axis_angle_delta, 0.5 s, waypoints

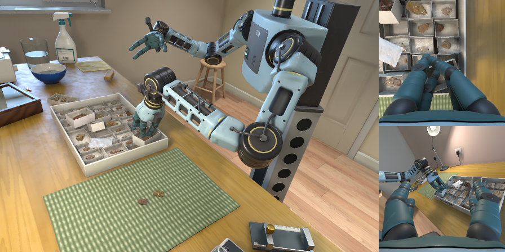R 500 -118 248, 15 98 -13, 92 -18 -36, 112, tips 19 -66 131, 19 66 131, -19 66 131, -19 -66 131. L 482 176 67, 22 -35 -91, -84 -54 0, 0, tips 19 -19 128, 19 -30 141, -19 -10 140, -19 10 140. Camera 409 887 531, -9 -84 -53, -99 4 10

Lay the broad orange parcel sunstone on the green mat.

right position: 0.0 0.0 0.0; rotation: 0.18 -0.97 0.16 0.1
left position: 0.1 -0.1 -0.2; rotation: 0.55 0.04 -0.83 1.0; thumb: 0.0 -1.3 -1.3; index: 0.0 1.5 -0.1; middle: 0.0 -0.2 0.0; ring: 0.0 0.2 0.0
